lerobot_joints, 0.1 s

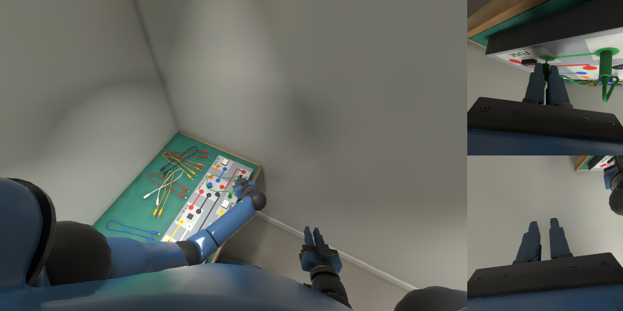R joints 0 -61 144 1 -21 -1, 284 -216 255, 87 0 -49, 0 100 0, 18. L joints -39 7 76 -48 -72 83, 520 55 67, 63 39 -67, -53 85 0, 10. Torso joints 805. Base. Camera 101 12 900, 57 9 -82, 16 -99 0
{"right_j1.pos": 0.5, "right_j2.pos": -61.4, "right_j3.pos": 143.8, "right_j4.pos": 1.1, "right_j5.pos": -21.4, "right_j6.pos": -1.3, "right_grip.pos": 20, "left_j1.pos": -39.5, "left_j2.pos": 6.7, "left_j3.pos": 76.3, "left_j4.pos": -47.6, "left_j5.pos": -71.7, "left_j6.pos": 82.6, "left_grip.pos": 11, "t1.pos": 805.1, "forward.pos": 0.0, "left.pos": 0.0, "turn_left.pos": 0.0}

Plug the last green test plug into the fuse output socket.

{"right_j1.pos": 0.5, "right_j2.pos": -61.4, "right_j3.pos": 143.8, "right_j4.pos": 1.1, "right_j5.pos": -21.5, "right_j6.pos": -1.3, "right_grip.pos": 20, "left_j1.pos": -39.2, "left_j2.pos": 6.9, "left_j3.pos": 75.9, "left_j4.pos": -46.9, "left_j5.pos": -71.5, "left_j6.pos": 82.2, "left_grip.pos": 1, "t1.pos": 804.9, "forward.pos": 0.1, "left.pos": 0.0, "turn_left.pos": 0.0}
